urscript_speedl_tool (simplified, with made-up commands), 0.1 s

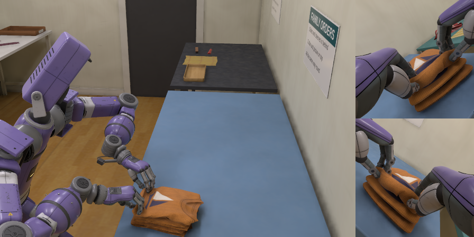R -149 856 1098, 44 88 18, 87 -46 15, 0, tips 22 46 122, 19 62 127, 3 55 124, -12 52 122. L -125 856 1208, 35 88 -32, -76 47 45, 0, tips 14 -45 122, 20 -61 126, 5 -60 126, -13 -53 122. Base. Camera 1720, 0 42 91, 100 0 0

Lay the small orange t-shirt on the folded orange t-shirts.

right: speedl(in_tool([0.003, -0.008, -0.018, 0.00, 0.00, 0.00]), a=5)
right: rq_move(255)
right: set_thumb([0.000, 0.000, 0.000])
right: set_index([0.000, 0.000, 0.000])
right: set_middle([0.000, 0.000, 0.000])
right: set_ring([0.000, 0.000, 0.000])
left: speedl(in_tool([0.002, 0.005, -0.003, -0.01, 0.06, 0.06]), a=5)
left: rq_move(255)
left: set_thumb([0.000, 0.000, 0.000])
left: set_index([0.000, 0.000, 0.000])
left: set_middle([0.000, 0.000, 0.000])
left: set_ring([0.000, 0.000, 0.000])
set_base([0.000, 0.000, 0.00])
